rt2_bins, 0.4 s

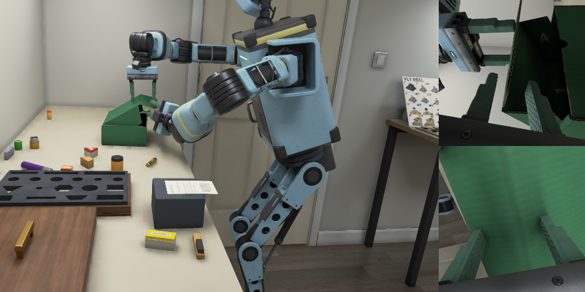R 518 -21 155, -6 0 -100, 100 7 -6, 68. L 476 87 138, 55 -83 13, 26 2 -96, 35. Base. Camera 397 1507 434, -12 -95 -28, -99 10 9

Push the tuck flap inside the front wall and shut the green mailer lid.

0 128 128 128 128 128 128 98 135 153 127 149 181 157 150 128 128 128
